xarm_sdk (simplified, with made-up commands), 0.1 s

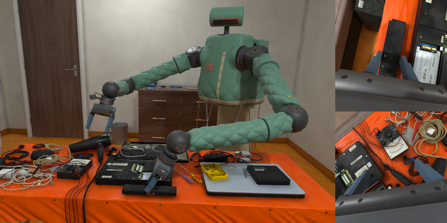R 945 -97 171, 49 18 -85, 35 -94 0, 110. L 938 301 38, 36 -36 -86, -71 -71 0, 45. Camera 1463 961 530, -66 -71 -23, -74 68 2
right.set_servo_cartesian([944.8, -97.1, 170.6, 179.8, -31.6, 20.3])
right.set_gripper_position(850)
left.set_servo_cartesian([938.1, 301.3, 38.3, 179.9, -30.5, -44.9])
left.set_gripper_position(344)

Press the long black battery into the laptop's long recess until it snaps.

right.set_servo_cartesian([944.6, -97.3, 170.9, 179.8, -31.6, 20.3])
left.set_servo_cartesian([936.6, 297.4, 66.1, 180.0, -30.6, -45.0])
left.set_gripper_position(254)
